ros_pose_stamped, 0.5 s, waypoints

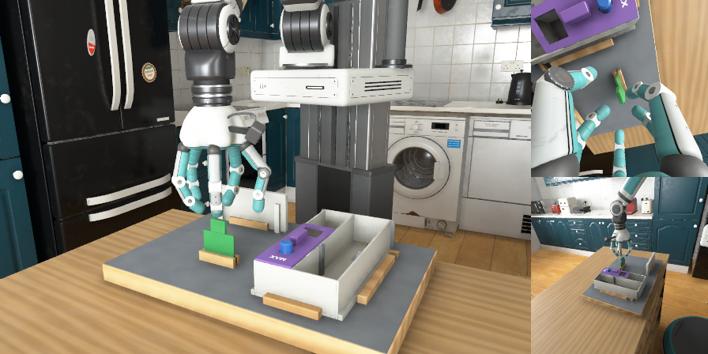R 538 276 131, 0 0 -100, 59 -80 0, 88, tips 0 -64 146, 27 -9 147, 17 23 146, -37 51 147, -23 -7 146. Base. Camera 884 801 327, -63 -74 -25, -76 65 -2
pose: {position: {x: 0.5377, y: 0.2756, z: 0.1309}, orientation: {x: 0.950, y: 0.312, z: -0.002, w: 0.001}}
gripper: {position: 0.0875}
thumb: {thumb_x: 0.0000, thumb_y: -0.0637, thumb_z: 0.1464}
index: {index_x: 0.0275, index_y: -0.0087, index_z: 0.1466}
middle: {middle_x: 0.0170, middle_y: 0.0229, middle_z: 0.1463}
ring: {ring_x: -0.0371, ring_y: 0.0510, ring_z: 0.1468}
little: {little_x: -0.0230, little_y: -0.0072, little_z: 0.1464}
base: {forward: 0.0000, left: 0.0000, turn_left: 0.000}

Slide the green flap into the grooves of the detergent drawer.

pose: {position: {x: 0.5385, y: 0.2759, z: 0.0988}, orientation: {x: 0.948, y: 0.318, z: -0.003, w: 0.002}}
gripper: {position: 0.0874}
thumb: {thumb_x: 0.0000, thumb_y: -0.0641, thumb_z: 0.1460}
index: {index_x: 0.0278, index_y: -0.0086, index_z: 0.1459}
middle: {middle_x: 0.0169, middle_y: 0.0235, middle_z: 0.1461}
ring: {ring_x: -0.0371, ring_y: 0.0509, ring_z: 0.1469}
little: {little_x: -0.0231, little_y: -0.0071, little_z: 0.1469}
base: {forward: 0.0000, left: -0.0002, turn_left: 0.000}
